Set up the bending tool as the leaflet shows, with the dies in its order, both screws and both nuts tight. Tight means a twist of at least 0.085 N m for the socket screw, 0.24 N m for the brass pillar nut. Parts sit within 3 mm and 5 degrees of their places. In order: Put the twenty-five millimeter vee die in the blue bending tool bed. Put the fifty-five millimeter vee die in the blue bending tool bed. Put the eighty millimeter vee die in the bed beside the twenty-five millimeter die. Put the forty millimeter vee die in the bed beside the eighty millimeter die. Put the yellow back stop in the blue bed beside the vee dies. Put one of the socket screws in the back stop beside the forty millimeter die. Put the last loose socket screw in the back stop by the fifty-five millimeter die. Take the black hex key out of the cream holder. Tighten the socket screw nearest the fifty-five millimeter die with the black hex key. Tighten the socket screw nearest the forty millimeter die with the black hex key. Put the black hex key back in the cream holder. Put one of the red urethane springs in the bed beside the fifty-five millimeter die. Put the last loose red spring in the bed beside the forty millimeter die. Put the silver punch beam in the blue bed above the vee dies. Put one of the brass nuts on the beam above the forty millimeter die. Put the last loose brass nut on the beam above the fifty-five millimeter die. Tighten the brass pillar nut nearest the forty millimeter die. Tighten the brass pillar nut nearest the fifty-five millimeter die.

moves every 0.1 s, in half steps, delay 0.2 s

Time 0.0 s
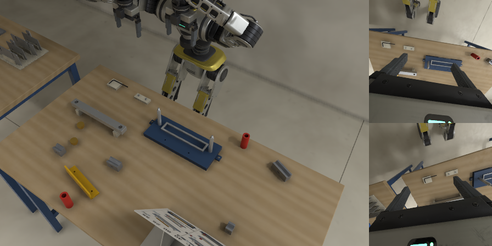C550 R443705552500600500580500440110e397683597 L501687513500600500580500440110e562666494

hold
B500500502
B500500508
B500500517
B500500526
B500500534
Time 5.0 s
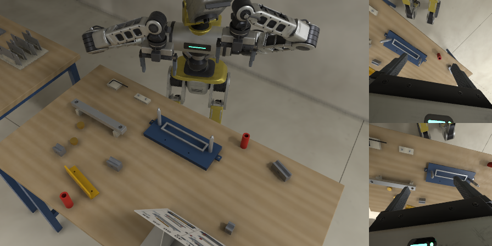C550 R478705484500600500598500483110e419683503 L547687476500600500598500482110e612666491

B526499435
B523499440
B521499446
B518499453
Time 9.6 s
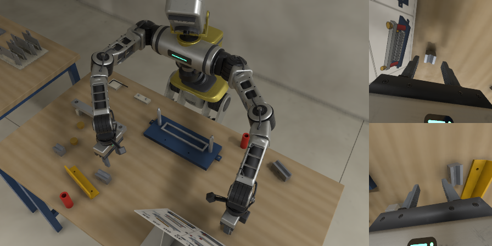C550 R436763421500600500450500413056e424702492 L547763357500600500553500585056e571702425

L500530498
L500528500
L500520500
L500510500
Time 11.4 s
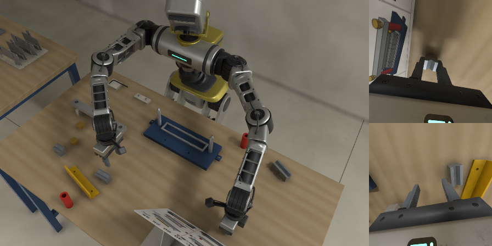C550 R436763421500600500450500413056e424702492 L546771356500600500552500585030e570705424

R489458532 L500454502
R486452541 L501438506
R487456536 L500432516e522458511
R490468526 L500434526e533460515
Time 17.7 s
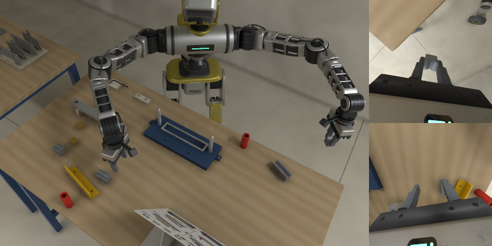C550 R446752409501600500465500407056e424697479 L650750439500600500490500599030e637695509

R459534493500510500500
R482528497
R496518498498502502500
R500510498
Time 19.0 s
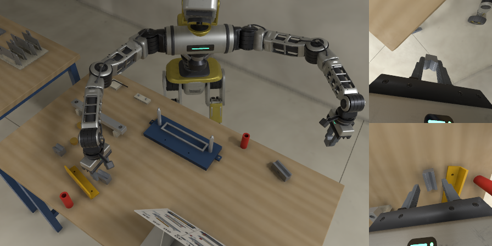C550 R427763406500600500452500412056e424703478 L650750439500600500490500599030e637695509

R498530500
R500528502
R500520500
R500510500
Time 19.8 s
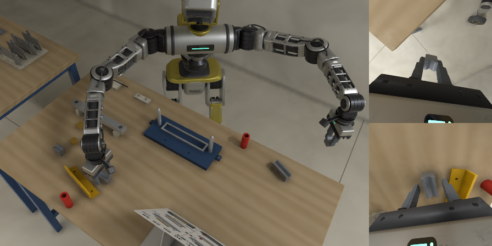C550 R427771406500600500452500412056e425707477 L650750439500600500490500599030e637695509

R500500500500500500460
R502500500500500500490
R500500500500500500490
R500500500500500500490
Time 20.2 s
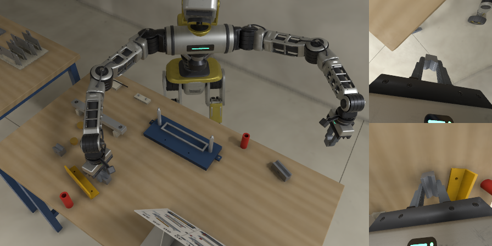C550 R427771406500600500452500412030e425707478 L650750439500600500490500599030e637695509

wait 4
R500490500
R502476500
R502456502
R509444507
R521438521500502500500
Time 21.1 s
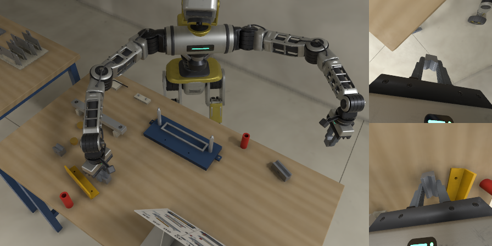C550 R427770406500600500452500412030e424706478 L650751438500600500490500599030e637695509

R538442535
R558454554500502500500
R573468569
R581476577500502498500e468478532
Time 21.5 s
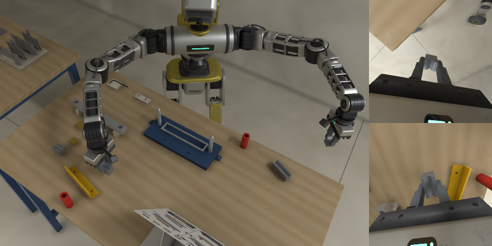C550 R432757410499600500451500413030e420700482 L650750438500600500490500599030e637695509

R588482580502504498500e478478528
R590488582
R590492582502502500500
R588494582500502500500
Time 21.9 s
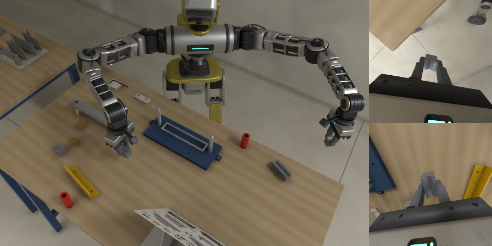C550 R449752426500600500449499414030e413695489 L650750438500600500490500599030e637695509

R588498582
R590502582500502498500
R588506580502504498500
R581512573e534486474
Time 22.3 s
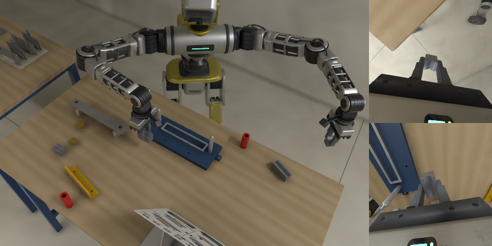C550 R466751442499600500448499414030e412693490 L650750439500600500490500599030e637695509

R572520563500502500500
R553526549500502500500
R534528532
R517524515
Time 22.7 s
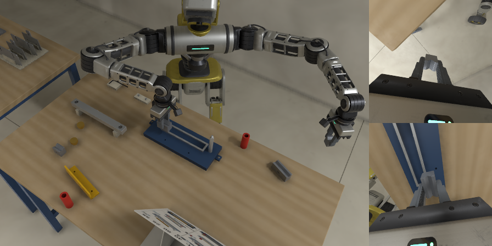C550 R484754459499600500447500415030e419691484 L650750439500600500490500599030e637695509

R504516504
R500506500
hold
hold
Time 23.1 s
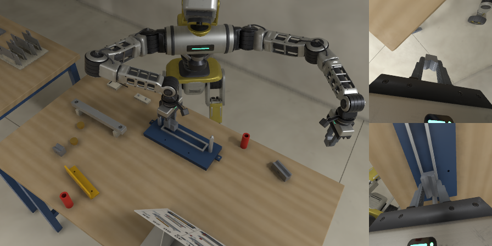C550 R491760465499600500446500416030e422693482 L650750438500600500490500599030e637695509

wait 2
R500502502
R500508502
R500516502
R500518500500500502500
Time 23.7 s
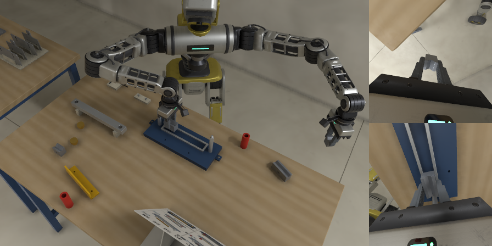C550 R491761465500600500446500416030e422693481 L650750439500600500490500599030e637695509

R500516500
R498512502
R494506504
R492500505
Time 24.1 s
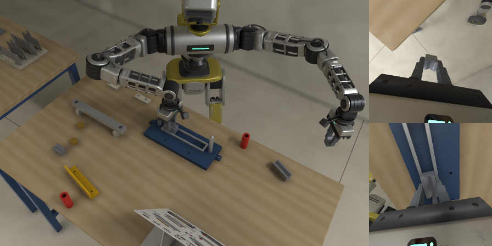C550 R491765465499600500446500416030e423695481 L650751438500600500490500599030e637695509

R494498504
hold
hold
R498500502502500500515
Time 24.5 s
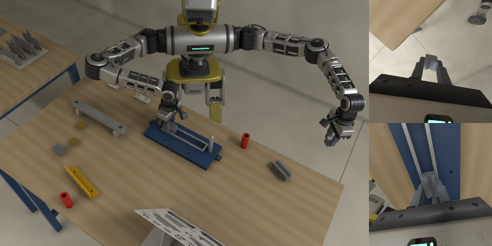C550 R490766466499600500446500416030e421696481 L650751438500600500490500599030e637695509

R498500502502500500514
hold
hold
hold
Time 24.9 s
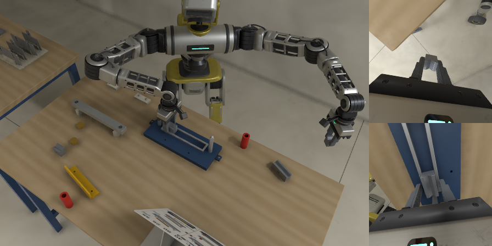C550 R490766466499600501446500416044e421696481 L650750439500600500490500599030e637695509

hold
R500492500 L484496501500502500500
R500480500 L466494504500506500500
R498462500 L444488508500508500500
R496448500e497472510 L423486511500510500500
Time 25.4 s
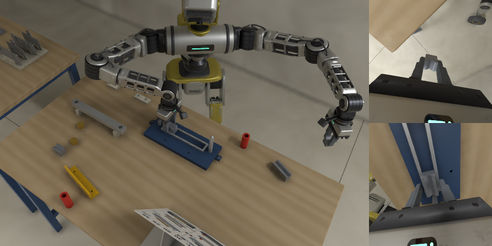C550 R490765466499600501446500416044e421695481 L648750439500600500491500600030e637695510

R490436497 L403486515500514500500
R478428493500500500512 L393486515500516502500
R457430489 L389488515500516502500e494486496
R435438484 L387490516500514500500e487480489
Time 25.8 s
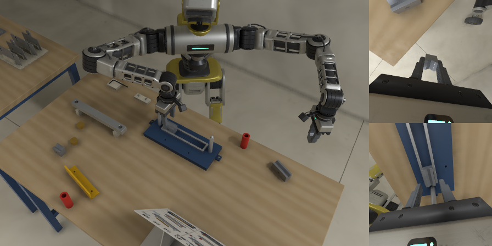C550 R488752465499600501446500416044e420690484 L629748441501600500501500600030e638693513

R414450480 L387492516500514500500e483482481
R402462475 L387492516502514502500e478484475
R396472473 L387494516502514502500e472482470
R392480473 L387494516500512500500
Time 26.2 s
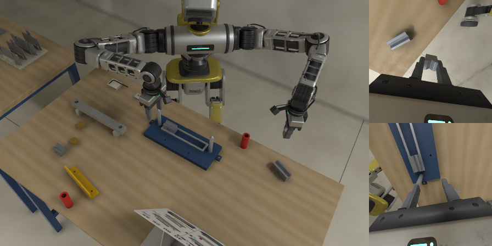C550 R472739461500600501446500416056e410689494 L605746445501600500512500599030e636689511

R390488471 L389494515500512500500
R390494471 L389498515500514502500
R390498471 L387500516500514502500e449482457
R388502471 L387498516500512500500e441478456
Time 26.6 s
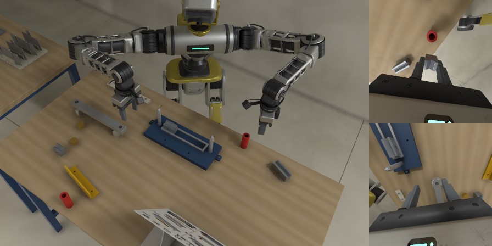C550 R448735455500600501446501416056e401694505 L579745448501600500522500598030e629685503

R388506471 L389498515500512500500e435482456
R390508471 L389500515500514502500
R390512471 L389502515500514500500
R392518471 L389502516500514500500
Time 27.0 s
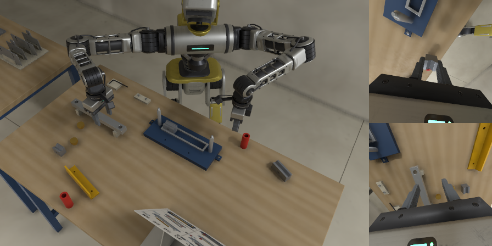C550 R424736449500600501446501416056e396698513 L554745452501600500531500595030e615681493

R392524471e500498498 L387504516500514502500e414494468
R394530471 L389504515500514502500
R400538471 L389504516498514500500
R406550472498498502500 L391508515498514500500
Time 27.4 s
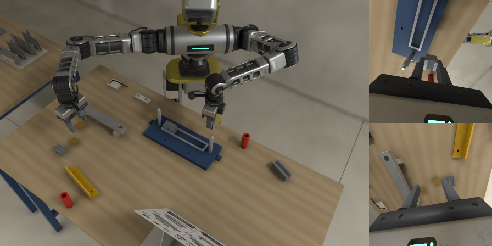C550 R399740443500600501446501416056e396700514 L529746455500600500541500591030e597680484

R420562477 L403514513500514500500
R441568482 L417518512500514502500
R463564486 L442524508500510502500e446512498
R479554491 L464524504e464510498
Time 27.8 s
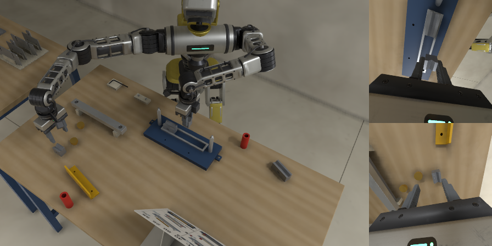C550 R380752439500600501447501415056e398701509 L506749459501600500551499586030e576683480

R492538497 L484520501498502500500e484510497
R500522498 L496516500e496506498
hold
R500502500
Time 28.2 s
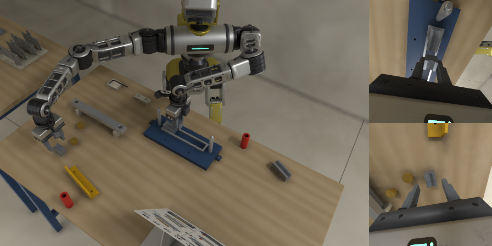C550 R376762437500600500447500415056e399704505 L499754460500600500554500584030e567686479

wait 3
L500502500
R500500500500500498500 L498508500
L498518500
L500524500
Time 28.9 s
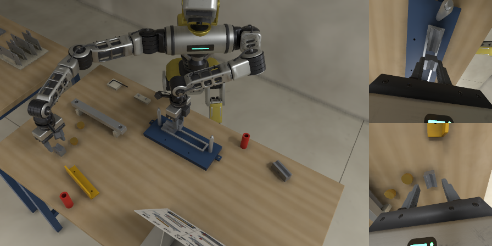C550 R376763437499600500447500415056e399704506 L499755460500600499554500584030e567686479

L500528500
L500530500
L500526500
L500520500
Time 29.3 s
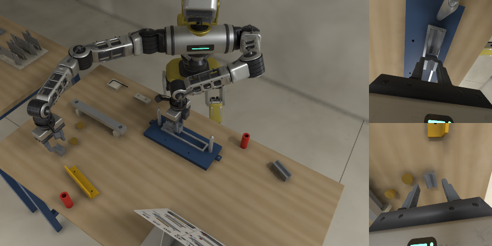C550 R376763437500600500447500415056e399705505 L499760460500600500554500584030e567689478

L500514500
L500510500
L496506504
L492502507
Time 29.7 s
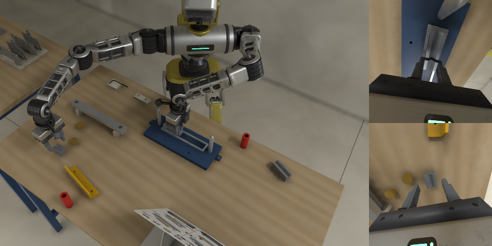C550 R376763437500600500447500415056e399704505 L499765460500600500554500584030e566691478

L494500504
hold
hold
L498500502500500500515
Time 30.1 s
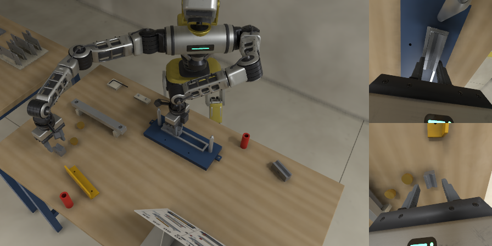C550 R376763437500600500447500415056e399704505 L498766460500600499554500584030e566692478

L498500502500500500514
hold
hold
hold
hold
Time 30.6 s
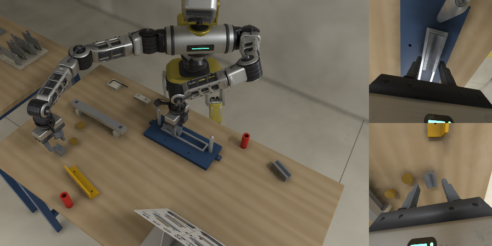C550 R376763437500600500447500415056e399704505 L498766461500600499554500584044e565692478

L500490500
L500478500
L500464500
L504452500
L520446503500502500500e521464509
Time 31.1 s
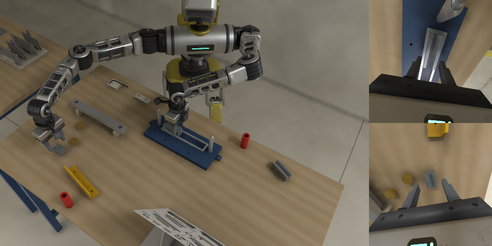C550 R376763437500600500447500415056e399704505 L498763461500600499554500584044e566691478

L540450505500506500512
L565460506500510500500
L584472504502512500500
L602484497502512500500
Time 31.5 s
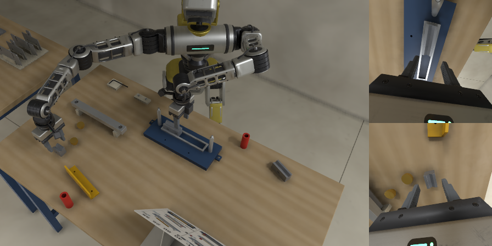C550 R376763437500600500447500415056e399705505 L504752461500600499557501582056e571684480

L611492488500512498500e600492519
L613496480500514498500
L610496473502514500500
L610500465502512500500
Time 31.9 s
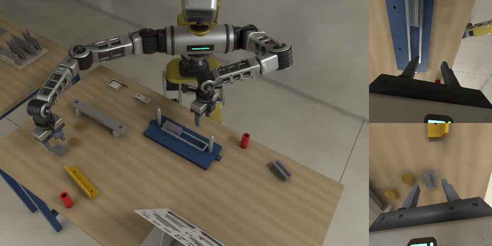C550 R376763437500600500447500415056e399705505 L527748460500600499565501576056e592681482

L608504461500510498500
L605506457500510498500e560514530
L603506451500512500500e550510529
L601508447500512500500
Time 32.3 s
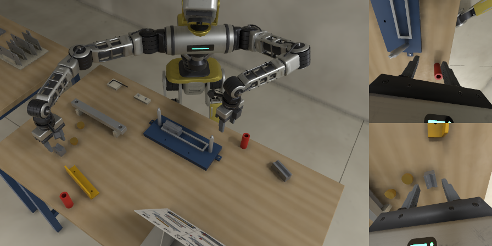C550 R376763437500600500447500415056e399705505 L551748452500600500572500570056e611685489

L600512443500510498500
L598514439500510498500
L594514438500510500500
L590518434500510500500
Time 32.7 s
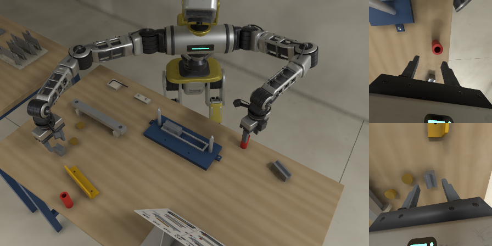C550 R376763437500600500447500415056e399705505 L574750440500600500577500564056e621689494

L586522430500512498500
L576524433500510498500
L564528440498508500500e472520474
L545530453498508500500
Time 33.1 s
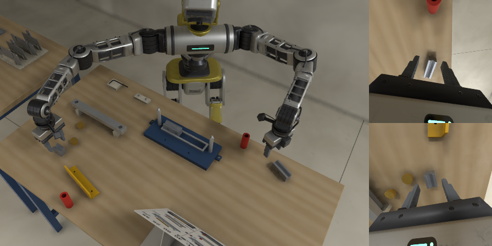C550 R376763437500600500447500415056e399705505 L594755425500600501582500557056e621695492

L528530468
L513526483498502498500
L504516494
L498508498
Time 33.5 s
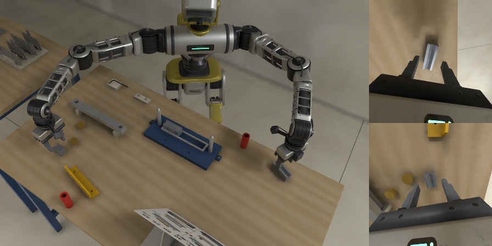C550 R376763437500600500447500415056e399704505 L603761417499600501584500554056e615700487

hold
hold
hold
hold
hold
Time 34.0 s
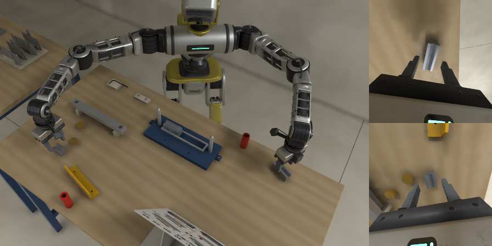C550 R376763437500600500447500415056e399704505 L603763416500600500585500553056e615701487

L500508500
L500516500
L500526500
L498532500
L498528500
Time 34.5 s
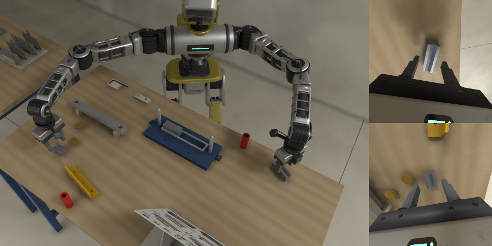C550 R376763437500600500447500415056e399704505 L603765416500600500585500553056e615702487

L500520500
L500510500
hold
L500500500
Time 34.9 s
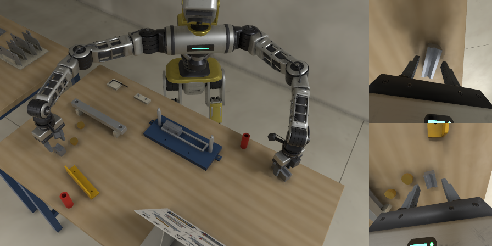C550 R376763437500600500447500415056e399704505 L603771416500600500584500553056e615705486

L500500500500500500460
L500500500500500500460
L500500502500500500462
hold
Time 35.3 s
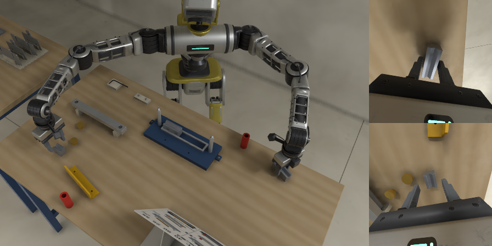C550 R376763437500600500447500415056e399704505 L603771416500600500584500553029e615705486

hold
L500500500
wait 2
L500490500
L500478500
L498456500
L494442504
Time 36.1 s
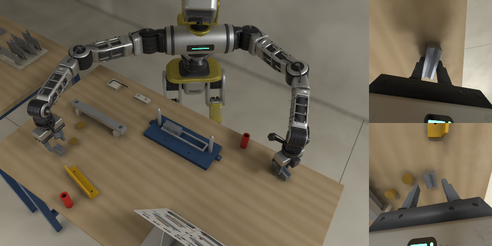C550 R376763437500600500447500415056e399704505 L603770416500600500585500553030e615705486

L483432517500498500500e511458513
L468430532500494500500
L451436547500492500500
L434444561500492502500
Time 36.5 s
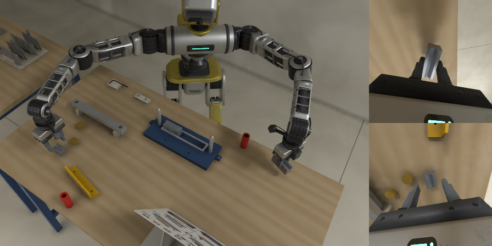C550 R376763437500600500447500415056e399704505 L600758419500600500584500555030e617699488

L422452565500490500500
L414458566500488500500e505466516
L408462564500488502500e494468506
L404466561500488502500e486472499
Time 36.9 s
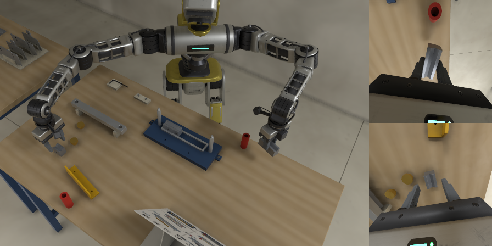C550 R376763437500600500447500415056e399704505 L588748430500600499580500560030e622691494

L400474557500488500500e473472490
L397480551502488500500e461472483
L393484545502486500500e450476475
L391490541500486500500e442480472
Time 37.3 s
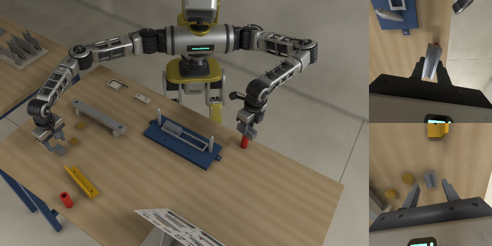C550 R376763437500600500447500415056e399704505 L564742445500600499574500568030e619685494

L390498533498488502500e432482471
L389504525500486502500e422486469
L389510515500484500500e410494468
L390518507500486500500e406504470
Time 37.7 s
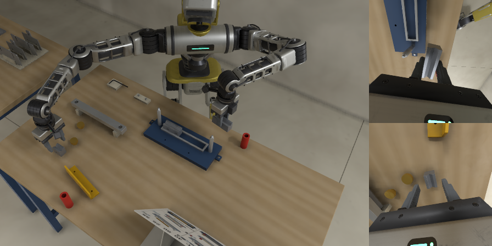C550 R376763437500600500447500415056e399704505 L540741453500600499566500575030e606680488

L400528497500486502500e410512476
L417534490500488502500
L443536490498490500500
L465532490498494500500
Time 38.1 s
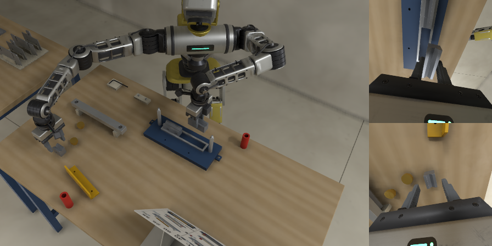C550 R376763437500600500447500415056e399705505 L519745454501600500558500581030e585681481

L485524493
L498516496
hold
hold
